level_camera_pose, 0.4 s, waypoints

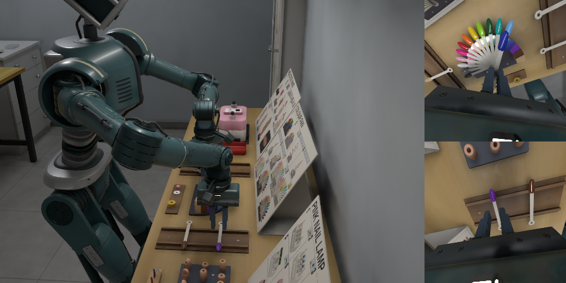R 10 709 1018, 1 100 0, -100 1 9, 20. L -28 666 1245, 0 100 1, -67 1 -74, 8. Base. Camera 781, 0 41 91, 100 1 0
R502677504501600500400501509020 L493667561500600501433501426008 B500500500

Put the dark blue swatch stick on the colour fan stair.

R502677505501600500400501509020 L495669555500600500415500448000
